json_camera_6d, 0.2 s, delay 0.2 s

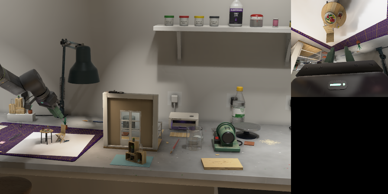R -404 84 1985, 39 71 59, -73 -14 66, 32. Base. Camera 624, 1 -98 -21
{"arm": {"position": [-0.404, 0.084, 1.985], "rotation": [-0.554, 0.689, -0.466, -0.735, -0.142, 0.663], "gripper": 0.032}, "base": [0.000, 0.000, 0.000]}

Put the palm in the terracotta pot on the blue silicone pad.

{"arm": {"position": [-0.442, 0.102, 2.065], "rotation": [-0.545, 0.720, -0.429, -0.728, -0.152, 0.668], "gripper": 0.032}, "base": [0.000, 0.000, 0.000]}
